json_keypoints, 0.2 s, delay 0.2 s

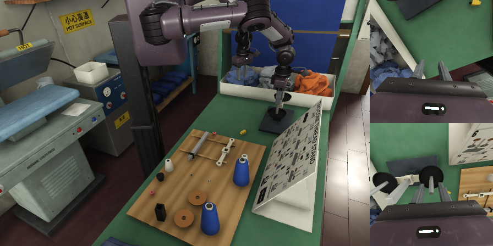R 550 -11 181, 0 0 -100, -43 -90 0, 35. L 408 220 201, 0 0 -100, -81 -59 0, 36. Base. Camera 235 -1002 756, -11 81 -57, 99 7 -9
{"right": {"points": [550.4, -11.2, 301.5, 561.8, 14.1, 181.5, 538.1, -36.1, 181.5]}, "left": {"points": [407.8, 219.5, 321.3, 385.5, 203.2, 201.3, 430.2, 236.1, 201.3]}, "base": [0.0, 0.0, 0.000]}

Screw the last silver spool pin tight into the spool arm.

{"right": {"points": [550.0, -10.1, 301.7, 536.3, 13.9, 181.7, 562.4, -35.1, 181.8]}, "left": {"points": [407.7, 219.2, 321.1, 385.4, 203.0, 201.0, 430.1, 235.9, 201.1]}, "base": [0.0, -0.1, 0.000]}
